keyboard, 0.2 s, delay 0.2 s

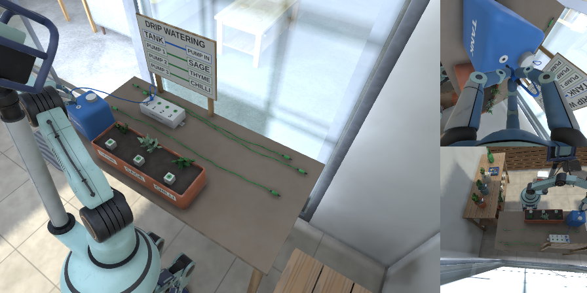R -641 854 966, 52 75 40, 56 -65 51, 10, tips 0 -14 146, 11 4 144, -12 4 145. Base. Camera 1855, 0 77 64, 100 0 0

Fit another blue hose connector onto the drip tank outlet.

> d1 f6 w1 x10
